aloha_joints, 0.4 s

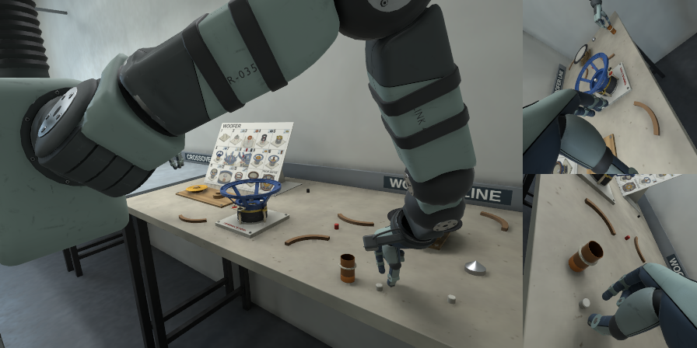R joints 140 51 -17 102 -19 -20 -88, 448 -377 33, 4 3 -100, 71 71 5, 13, tips 13 21 104, 13 57 105, 5 37 62, -8 34 55. L joints 155 75 32 109 57 -37 -118, 411 319 173, 1 0 -100, -34 94 -1, 81, tips 13 18 100, 17 -93 103, 3 -97 101, -11 -97 98. Torso joints 742. Base. Camera -46 -558 351, 70 68 -23, 68 -73 -7
[2.699, 1.306, 0.559, 1.906, 0.994, -0.645, -2.065, 1.00, 0.013, 0.018, 0.100, 0.017, -0.093, 0.103, 0.003, -0.097, 0.101, -0.011, -0.097, 0.098, 2.435, 0.896, -0.290, 1.786, -0.325, -0.354, -1.533, 0.17, 0.013, 0.021, 0.104, 0.013, 0.057, 0.105, 0.005, 0.037, 0.062, -0.008, 0.034, 0.055, 0.742, 0.000, 0.000, 0.000]

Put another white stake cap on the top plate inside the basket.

[2.699, 1.306, 0.559, 1.906, 0.994, -0.645, -2.066, 1.00, 0.012, 0.017, 0.100, 0.018, -0.097, 0.100, 0.003, -0.096, 0.101, -0.011, -0.098, 0.098, 2.418, 0.898, -0.284, 1.807, -0.330, -0.321, -1.547, 0.17, 0.013, 0.021, 0.104, 0.013, 0.057, 0.105, 0.005, 0.037, 0.062, -0.008, 0.034, 0.055, 0.742, 0.000, 0.000, 0.000]
